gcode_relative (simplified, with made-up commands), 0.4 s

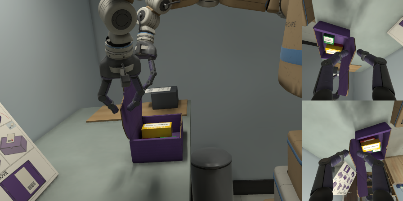R 552 -94 167, 12 38 -92, -96 28 -2, 20, tips 0 -18 146, 0 18 146. L 524 181 168, 20 -35 -91, 88 47 2, 20, tips 0 19 146, 0 -18 146. Base. Camera 280 827 344, 25 -94 -24, -97 -23 -11

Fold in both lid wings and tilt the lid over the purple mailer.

T1 G91 G1 X0.0 Y0.0 Z0.0 A0.0 B0.0 C0.0 S6.9
T1 M100 (thumb) 0.0 3.7 0.0
T1 M100 (index) 0.0 -3.3 0.0
T2 G91 G1 X-0.3 Y0.3 Z-0.4 A0.0 B0.0 C0.0 S7.3
T2 M100 (thumb) 0.0 -3.7 0.0
T2 M100 (index) 0.0 3.3 0.0
